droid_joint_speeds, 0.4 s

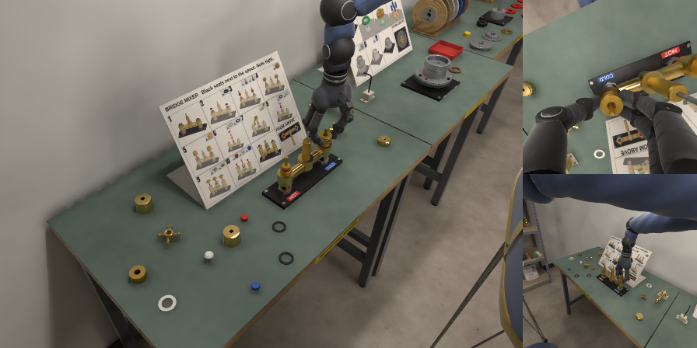R joints 87 64 -110 117 -69 -12 92, 591 -407 113, 1 0 -100, 65 76 1, 28, tips 0 -25 176, 15 25 178, -15 26 178. Torso joints 899. Camera 313 507 844, 34 -64 -69, -88 -47 0

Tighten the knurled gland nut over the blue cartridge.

[-0.09, 0.00, 0.12, 0.00, -0.06, -0.03, 1.65, 0.92, 0.000, 0.000, 0.000, 0.000, 0.000, 0.000, 0.000, 0.000, 0.000, 0.002]
